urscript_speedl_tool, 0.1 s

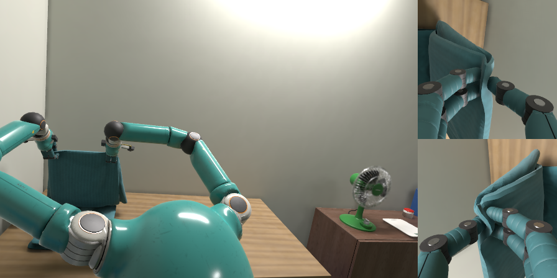R -380 347 1142, -24 64 73, 9 77 -64, 0, tips 0 -9 145, 12 7 146, -12 8 146. L -608 345 1090, -10 64 76, -22 -76 61, 3, tips 0 7 145, 12 -14 146, -12 -13 146. Base. Camera 669, 3 18 98, 99 -14 0

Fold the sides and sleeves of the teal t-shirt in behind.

speedl(in_tool([-0.008, -0.078, -0.058, 0.02, 0.06, -0.07]), a=5) # right
rq_move(255) # right
set_thumb([0.000, 0.000, 0.000]) # right
set_index([0.000, 0.000, 0.000]) # right
set_middle([0.000, 0.000, 0.000]) # right
speedl(in_tool([-0.003, 0.075, -0.056, -0.01, 0.02, 0.14]), a=5) # left
rq_move(255) # left
set_thumb([0.000, 0.000, 0.000]) # left
set_index([0.000, 0.000, 0.000]) # left
set_middle([0.000, 0.000, 0.000]) # left
set_base([0.000, 0.000, 0.00])
